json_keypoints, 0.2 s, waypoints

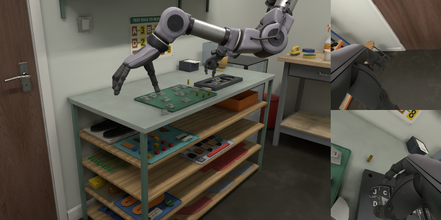R 178 -526 950, 4 0 -100, 40 -92 2, 27, tips 15 18 124, 23 76 125, 5 43 74, -11 40 66, -27 37 60. L 592 424 1133, 0 0 -100, -100 0 0, 96, tips 15 12 123, 26 -105 124, 5 -106 125, -16 -106 122, -40 -102 103. Base. Camera 556 1290 1389, -5 -94 -35, -100 5 1
{"right": {"points": [172.9, -525.3, 1069.9, 168.6, -504.4, 949.5, 187.0, -547.2, 950.4], "thumb": [14.9, 18.0, 124.5], "index": [23.1, 75.7, 125.3], "middle": [5.0, 43.5, 74.4], "ring": [-11.3, 40.2, 65.9], "little": [-27.0, 37.2, 59.7]}, "left": {"points": [592.4, 424.1, 1252.5, 534.4, 424.1, 1132.5, 650.4, 424.1, 1132.5], "thumb": [15.0, 12.0, 123.1], "index": [25.9, -105.4, 124.4], "middle": [5.0, -106.2, 125.3], "ring": [-16.1, -106.3, 121.7], "little": [-39.7, -102.0, 103.2]}, "base": [0.0, 0.0, 0.000]}

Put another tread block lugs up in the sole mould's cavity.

{"right": {"points": [184.3, -505.4, 1070.3, 188.1, -472.8, 952.3, 200.2, -520.3, 949.8], "thumb": [14.6, 15.7, 124.5], "index": [23.2, 76.9, 125.3], "middle": [5.0, 43.9, 74.0], "ring": [-11.7, 40.1, 66.0], "little": [-26.7, 37.1, 59.6]}, "left": {"points": [592.5, 424.6, 1252.9, 534.5, 424.7, 1132.9, 650.5, 424.6, 1132.8]}}
